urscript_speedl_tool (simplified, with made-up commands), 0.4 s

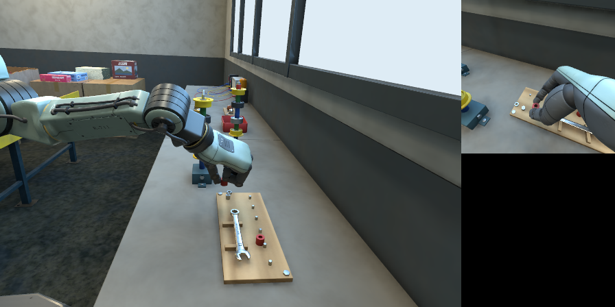R 4 299 629, -5 88 47, 99 0 11, 6, tips 19 34 149, 22 66 150, 8 53 79, -13 50 70. Camera 394, 2 35 94, 100 -5 0

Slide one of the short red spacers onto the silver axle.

speedl(in_tool([0.176, -0.031, -0.109, -0.29, 0.02, 0.53]), a=5)
rq_move(255)
set_thumb([0.000, 0.010, -0.003])
set_index([0.003, -0.009, -0.003])
set_middle([0.000, 0.003, -0.005])
set_ring([0.000, 0.001, -0.004])
